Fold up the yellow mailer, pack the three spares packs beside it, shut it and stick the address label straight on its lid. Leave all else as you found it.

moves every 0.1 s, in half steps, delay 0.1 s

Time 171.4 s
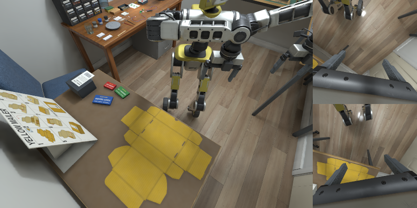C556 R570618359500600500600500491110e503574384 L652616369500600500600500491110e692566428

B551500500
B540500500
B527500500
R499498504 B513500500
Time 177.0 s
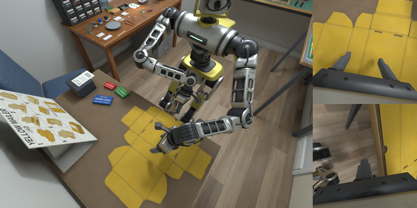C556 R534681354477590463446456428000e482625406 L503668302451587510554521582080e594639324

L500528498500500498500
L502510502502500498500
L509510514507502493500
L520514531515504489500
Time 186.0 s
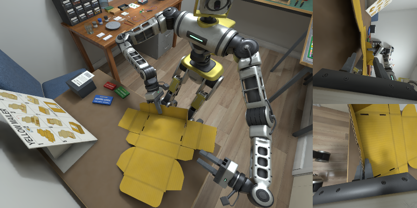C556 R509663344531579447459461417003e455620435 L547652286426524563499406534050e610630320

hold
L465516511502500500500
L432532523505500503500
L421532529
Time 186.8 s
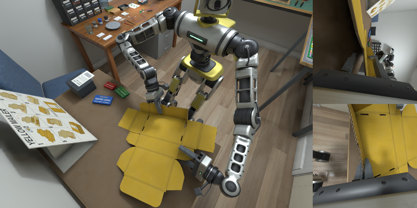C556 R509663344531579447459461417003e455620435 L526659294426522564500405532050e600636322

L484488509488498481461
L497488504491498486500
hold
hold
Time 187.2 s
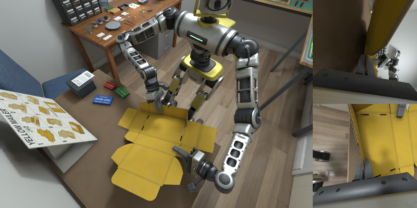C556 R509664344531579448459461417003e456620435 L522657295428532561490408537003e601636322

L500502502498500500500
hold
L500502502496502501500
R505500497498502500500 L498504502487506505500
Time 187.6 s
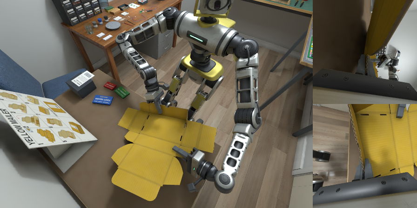C556 R509664344531579448459461417003e455620435 L522658295428532561490408537003e601636322

R507502497500504502500 L498506502477512512500
R511504498501508504500 L496510501470516518500
R511506498501508506500 L496512501467518522500
R511508496501508506500 L496512501465518523500
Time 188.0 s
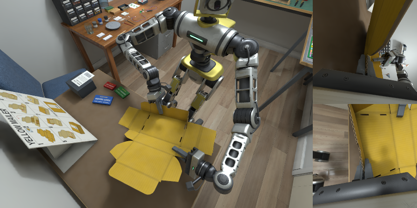C556 R510665344526581447457461419003e456620434 L521659295430535562503414552003e599635322

R511508496503510507500 L495512503460518527500
R513508497503510507500 L495514505458520528500
R511508496503510507500 L497516505459520530500
R511510496502510509500 L497516505459518532500
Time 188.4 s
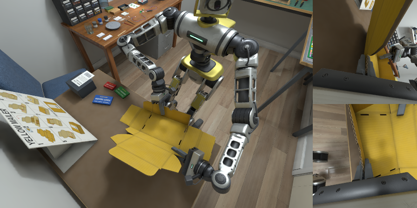C556 R513667344517584448453461421003e458620430 L521661295431538561527434571003e598636322

R511510496502510509500 L496516507459516532500e515512505
R511510496502510509500 L496516507461516533500e515510507
R509510496502510509500 L496518507463514533500
R507508497500510508500 L496518507465514532500
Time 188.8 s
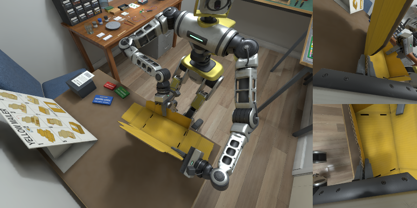C556 R515669344508586450449460424003e461621425 L520664296428538559548465581003e600638323

R507508497501510506500 L496516507470512529500
R505508497501508506500 L496514507472510527500
R505506497501506506500 L496514507477508524500
L499510506485504513500
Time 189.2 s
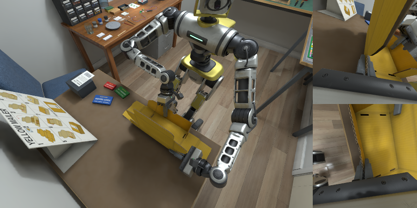C556 R516671344500587451446459427003e464621421 L520667297425535557559494581003e601641325

R501500496500502500527
R500500498500500500500
hold
hold
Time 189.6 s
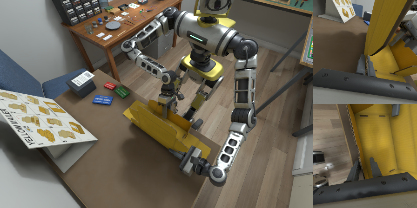C556 R516671343499587452445459427030e465621420 L519668298425534556560499580003e601642326

R500496502
R501472516
R500444531
R500430539
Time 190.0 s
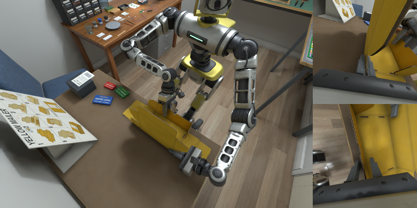C556 R517665347499587451446458427030e463618421 L519668298425534556560499580003e601642326

R501434537
R501460523
hold
R500500500
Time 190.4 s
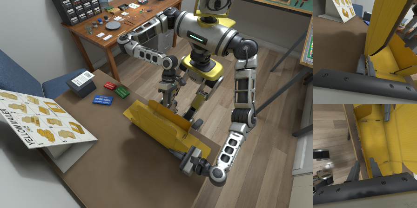C556 R517656352499587451446459427030e461614423 L519668298425534556560499580003e601642326

hold
R495500505501500496487
R465500534511498478500
R433500566519494457478
R418500581523492446500
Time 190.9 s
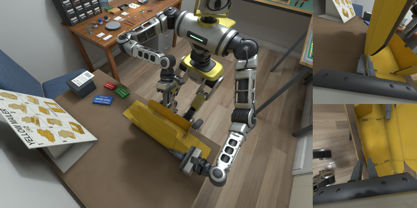C556 R514656355505589454443465425017e458615428 L520668298425534556560499580003e602642326

R425508577523494448495
R454544544515496464500
R480580506508498481500
R482572476
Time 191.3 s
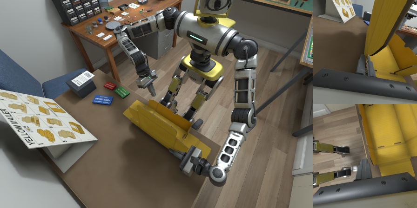C556 R499663369539587469440498420000e451621453 L519668298425534556560499580003e602642326

R470540457
R466508446
R473492441
R492488437
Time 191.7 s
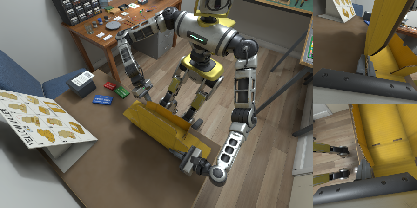C556 R493669360540586470440500420000e453623445 L520668298425534556559499580003e602642326

R514482433500500500500
R536486442
R552496457
R560506477
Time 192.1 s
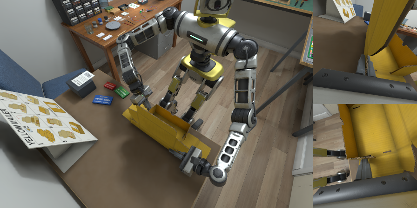C556 R496667349541587471441501419000e457622435 L519668298424534556559499580003e602642326

R559512492e510502480
R539510500
R508496502 L498500500498500500500
R476460507
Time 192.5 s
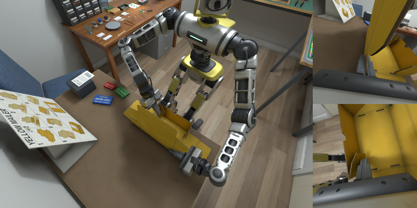C556 R507668346540587471441500420000e459622430 L519668298425534557560499580003e601642326

R450426516498500500500
R431420527493500493500
R420440533489500483500
R405472526483500474500
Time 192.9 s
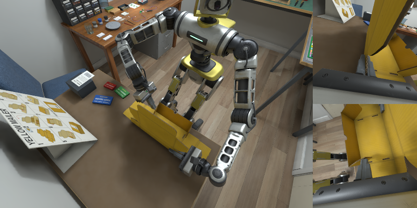C556 R495654350543584467440500420000e453617439 L519668298425534557560499580003e601642326

R394500509478500469500
R399516475479500471500
R413520446482500478500
R437518438487498483500
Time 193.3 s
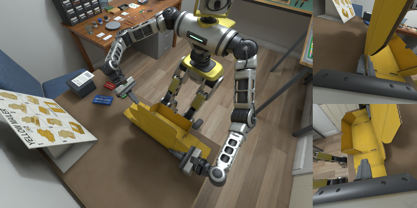C556 R474654349559568456440501420000e454623442 L519668298425534557560499580003e601642326

R454516448490500488500
R463512454493500493500
R466512456493500494500
R480506469
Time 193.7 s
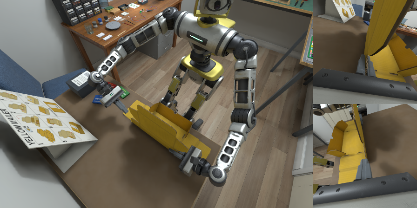C556 R464657339565559453441500419000e459623430 L519668298425534557560499580003e601642326

R492504488
hold
hold
R531536478497502495500
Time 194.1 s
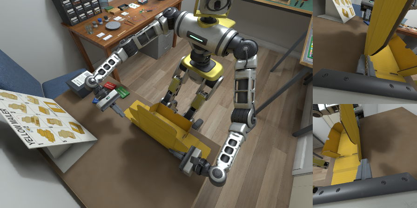C556 R462658335566557451441499419000e462621423 L519668298425534557560499580003e601642326

R563566462494502491500
R573556482491500486500
R562522515487504483500
R560506518486510481500
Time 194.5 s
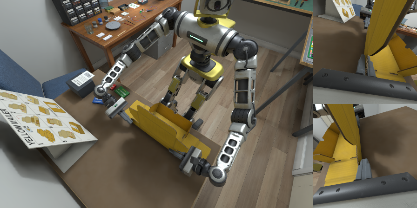C556 R472667330569551449441500420000e467628422 L519668298425534557560499580003e601642326

R573504501486514481500
R576502487487522485500
R567498483491528492500
R542498472496530497500
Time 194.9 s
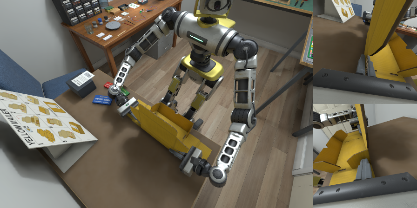C556 R486668331567537436431500427000e466641436 L520668298425534557561499579003e601642326

R521498457498528498500
R504498468500518498500
R498498498502506502500
R480490547510492510500
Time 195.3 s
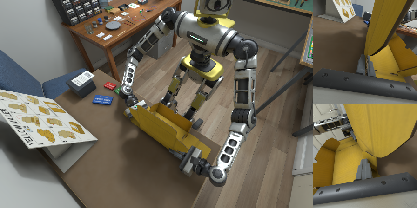C556 R492668325555535424419500442000e467643439 L519668298425534556560499580003e601642326

R462480586523486517514
R457466589534502523500e428410563
R460456576539524528500
R471454561536538526523
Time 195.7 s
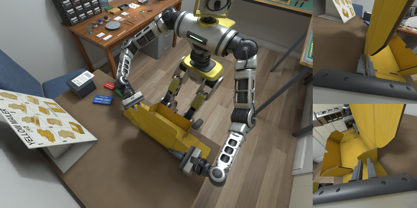C556 R486664338552551432420500440014e457633448 L519668298425534556560499580003e601642326

R488460547527546518500e476442528
R499464535522550513500e494484511
R505466526516554511515e506516491
R518474514504566509500e516536471
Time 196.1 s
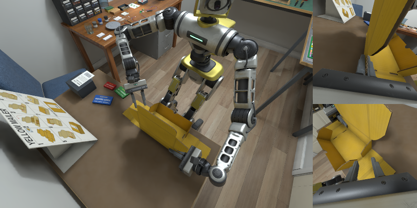C556 R482655349521572433406497467037e450619455 L519668298425534556560499580003e601642326

R532480504493576505512
R542486494482582500500
R546494487474586499506e554546397
R542518482476574499500e545510397
